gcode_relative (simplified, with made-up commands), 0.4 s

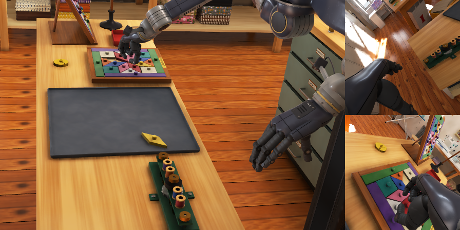R 497 -549 62, 3 -6 -100, 46 -89 6, 10, tips 17 29 106, 18 65 107, 6 43 74, -10 39 65, -22 39 59. L 335 347 251, 0 0 -100, -100 0 0, 96, tips 15 12 123, 21 -106 124, 4 -106 125, -13 -107 122, -28 -104 102. Base. Camera 812 1149 827, -25 -84 -49, -97 23 10

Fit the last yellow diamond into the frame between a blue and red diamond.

T1 G91 G1 X-2.5 Y96.7 Z0.9 A-0.2 B0.0 C-2.2 S10.1
T2 G91 G1 X0.1 Y0.3 Z-0.1
